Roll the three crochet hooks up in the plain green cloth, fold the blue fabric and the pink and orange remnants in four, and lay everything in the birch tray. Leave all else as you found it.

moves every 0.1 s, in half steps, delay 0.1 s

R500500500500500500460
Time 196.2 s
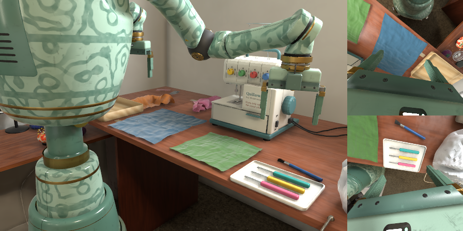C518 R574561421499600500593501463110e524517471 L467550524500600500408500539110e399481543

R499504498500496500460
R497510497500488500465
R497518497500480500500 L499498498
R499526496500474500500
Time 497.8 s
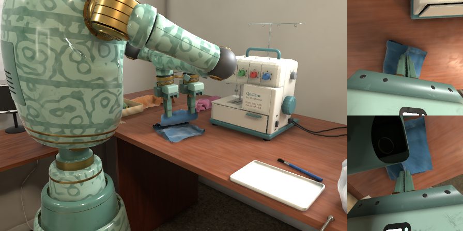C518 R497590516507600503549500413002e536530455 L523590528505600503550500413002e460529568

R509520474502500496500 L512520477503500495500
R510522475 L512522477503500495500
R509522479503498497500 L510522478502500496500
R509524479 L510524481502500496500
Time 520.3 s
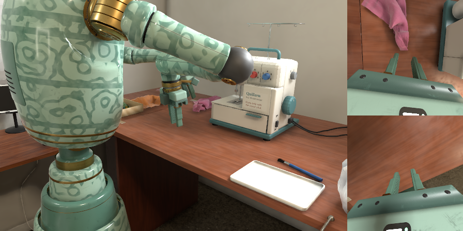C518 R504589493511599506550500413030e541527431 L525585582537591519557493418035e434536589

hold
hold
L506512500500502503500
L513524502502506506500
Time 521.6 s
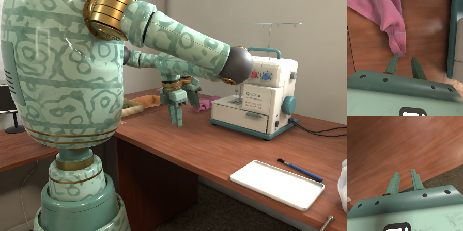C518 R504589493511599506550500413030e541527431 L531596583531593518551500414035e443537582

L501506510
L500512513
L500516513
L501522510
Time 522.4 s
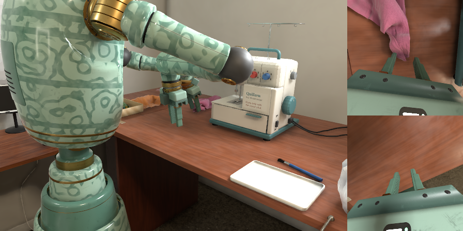C518 R504589493511599506550500413030e541527431 L532602586531593518551500414046e443539580

hold
hold
hold
L499498498500500500496
hold
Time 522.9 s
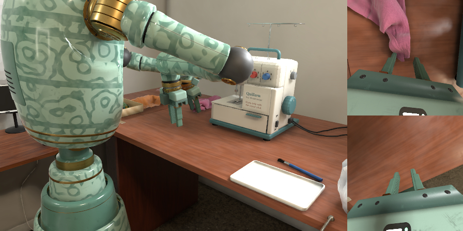C518 R504589493511599506550500413030e541527431 L532603586531593518551500414046e444539580

L498500501500500500496
L498500501
L498500501500500500496
L499498498
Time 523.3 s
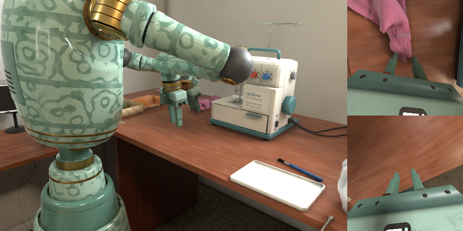C518 R504589493511599506550500413030e541527431 L532603586531593518551500414033e443539580

L499498498500500500496
hold
L500500500500500500496
hold
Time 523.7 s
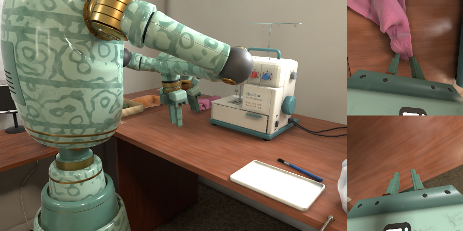C518 R504589493511599506550500413030e541527431 L532603586531593518551500414025e443539580

L500498500500500500496
hold
L500498500500500500496
hold
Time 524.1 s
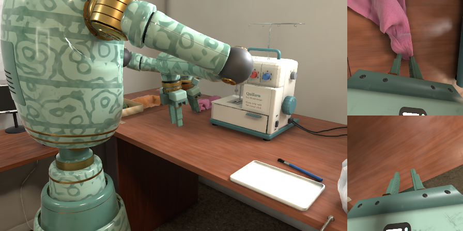C518 R504589493511599506550500413030e541527431 L532603586531593518551500414017e444539580

L499498498500500500496
hold
L499500498500500500496
L500500500
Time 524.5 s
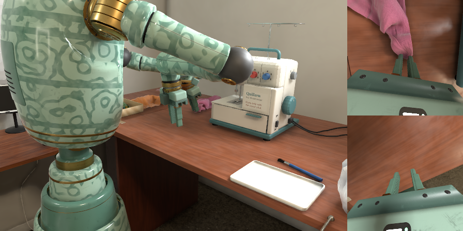C518 R504589493511599506550500413030e541527431 L532603586531593518551500414009e443539580

L500500500500500500497
hold
L499498498500500500497
hold
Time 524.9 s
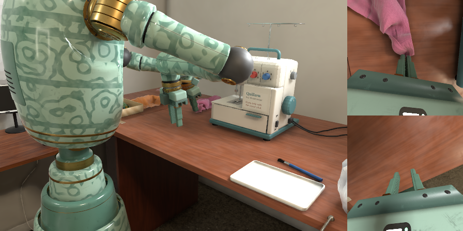C518 R504589493511599506550500413030e541527431 L532603586531593518551500414001e444539580

L498500501
hold
L498500501
L498500501500500500506
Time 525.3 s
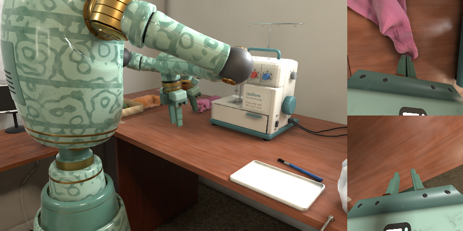C518 R504589493511599506550500413030e541527431 L532603586531593518551500414001e443539580

L497500503
L497500503
hold
L498500501
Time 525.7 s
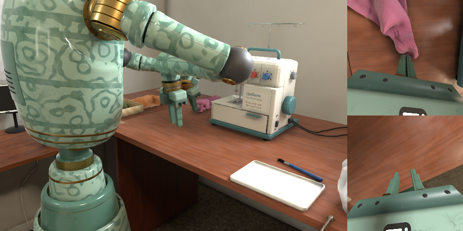C518 R504589493511599506550500413030e541527431 L531603587531593518551500414001e443539581

L497500503
hold
L497500503
hold
L500500503
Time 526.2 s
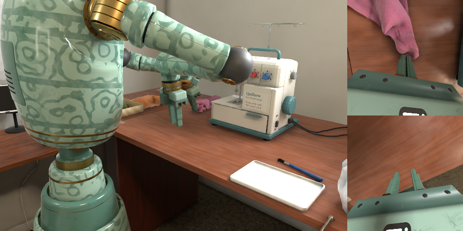C518 R504589493511599506550500413030e541527431 L531603587531593518551500414001e443539581

L500498503
L498498501
L497500503
hold
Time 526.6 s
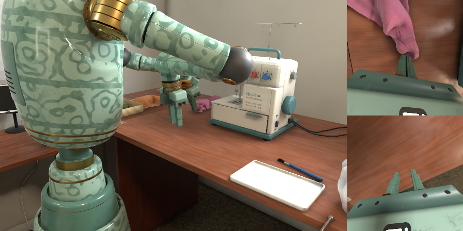C518 R504589493511599506550500413030e541527431 L531603588531593518551500414001e443539581

L498498501
L498498501
L497500503
hold
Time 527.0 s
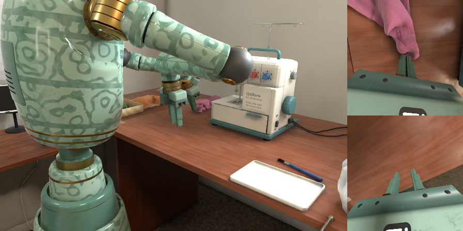C518 R504589493511599506550500413030e541527431 L531603588531593518551500414001e442539581

L498500501
hold
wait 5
L495482497497494500500
L490462495494486500500
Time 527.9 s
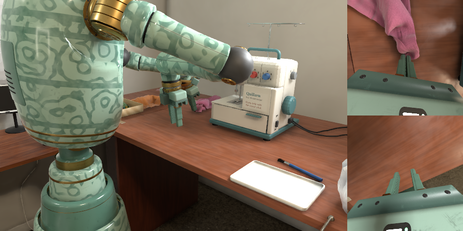C518 R504589493511599506550500413030e541527431 L530603588531593518551500414001e442539582

L486440493492480499500
L484430490490474501500
L480426488490472501500
L476428487488472502500
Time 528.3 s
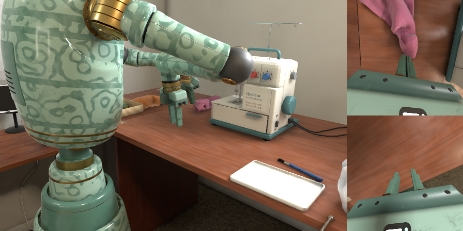C518 R504589493511599506550500413030e541527431 L527590587528594517564494424001e439535587

L476436487488472502500
L476446487488468505500
L474450485488466505500
L473448484488464505500
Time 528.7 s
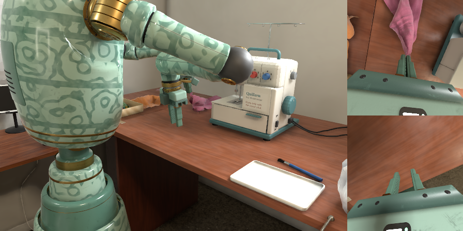C518 R504589493511599506550500413030e541527431 L522577584523596515580490441001e438530590

L470448483488464505500
L470446483488466505500
L467446483488466505500
L468448480488464505500
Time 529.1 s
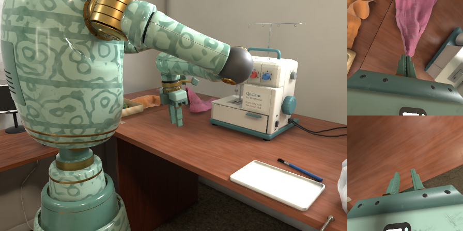C518 R504589493511599506550500413030e541527431 L516566581518598512592488464001e437524594

L466450479488464505500
L464452476488464505500
L462454474490464503500
L461458476491464505500
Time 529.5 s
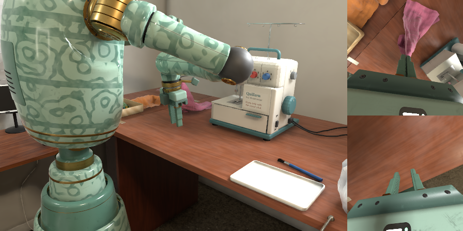C518 R504589493511599506550500413030e541527431 L508556576513599508599488490001e435515598

L458460473492464506500
L458462470494464505500
L457464468494464505500
L453466466492464506500
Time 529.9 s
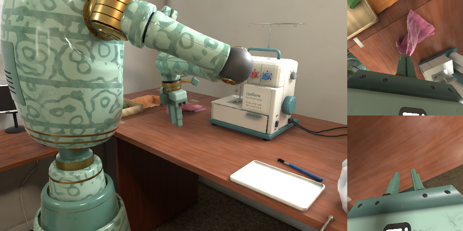C518 R504589493511599506550500413030e541527431 L500548570508599506598491517001e432506601

L453468466492464506500
L455468465494464505500
L455468465494464505500
L456468467494466505500
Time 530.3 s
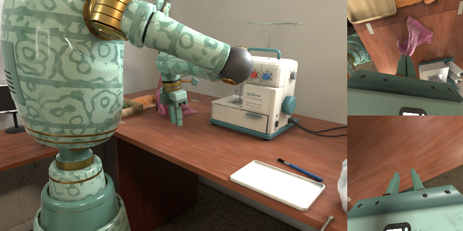C518 R504589493511599506550500413030e541527431 L490541563504600504591495542001e429496603

L464474473494472505500
L473482481495480504500
L487492490497488503500
L496496495
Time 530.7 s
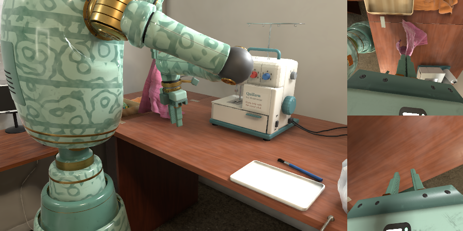C518 R504589493511599506550500413030e541527431 L483537558501600500582499558001e427490604

hold
hold
hold
hold
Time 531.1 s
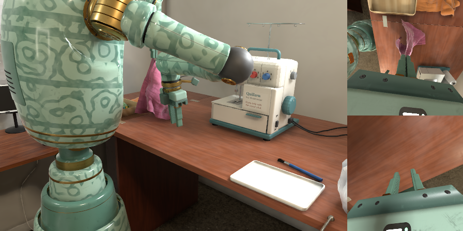C518 R504589493511599506550500413030e541527431 L483536558500600500581500558001e427490604

hold
hold
hold
hold
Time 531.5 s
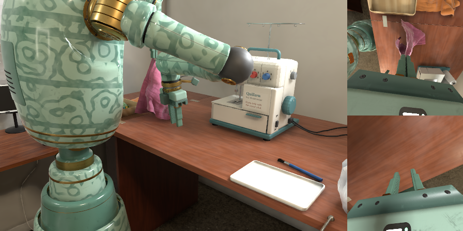C518 R504589493511599506550500413030e541527431 L483536558500600500581500558001e427490604

hold
hold
hold
hold
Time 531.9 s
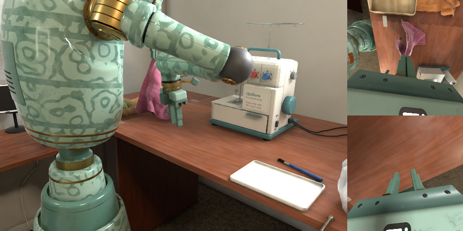C518 R504589493511599506550500413030e541527431 L483536558500600500581500558001e427490604

hold
hold
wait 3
L497492487
L498484473
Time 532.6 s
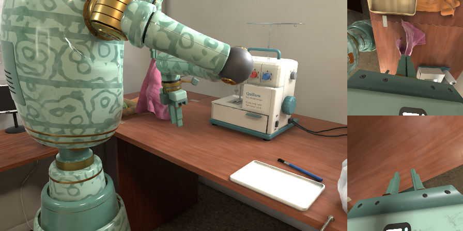C518 R504589493511599506550500413030e541527431 L483536558500600500581500558001e428490604

L496476459
L497474453
L504478462
L516486479e525496486
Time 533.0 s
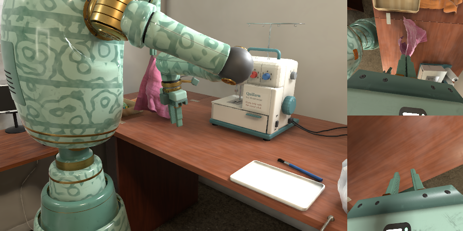C518 R504589493511599506550500413030e541527431 L482532549500600500581500558001e433484600

L523502509
L525518536
L526524549
L527526550
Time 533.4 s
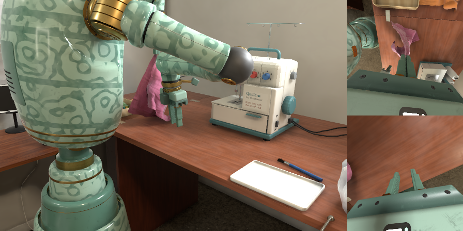C518 R504589493511599506550500413030e541527431 L488533553500600500581500558001e434489601

L526528546502502499500
L525530545502504499500
L523534543500506500500
L523536543500506500500
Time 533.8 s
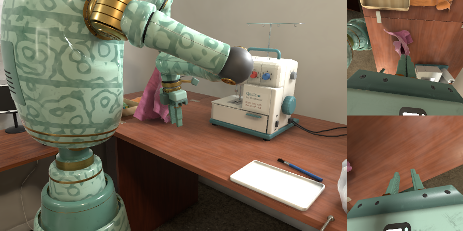C518 R504589493511599506550500413030e541527431 L493539563500600500583500556001e433495602

L522538542502506499500
L521538540502506499500
L520540538502506499500
L520542538502506499500
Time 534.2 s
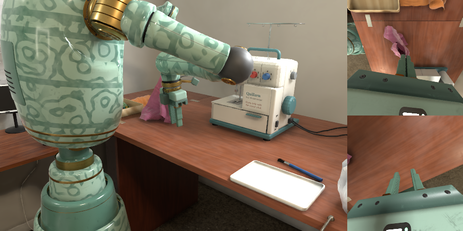C518 R504589493511599506550500413030e541527431 L498548572500600500585500553001e433503601

L520544538502504496500
L520544536503500495500
L519546534505500493500e498544494
L520548533505500493500
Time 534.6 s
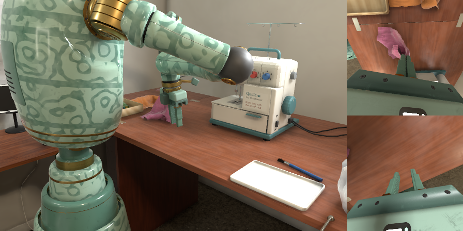C518 R504589493511599506550500413030e541527431 L503557580502600501586498551001e433511600

L520548533503500492500
L517544530
L512536524503500495500
L510524518
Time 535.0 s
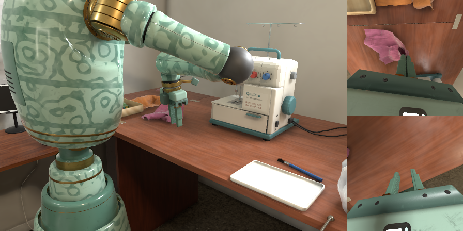C518 R504589493511599506550500413030e541527431 L507568587506600503586494550001e432518599

L505512509
hold
hold
hold
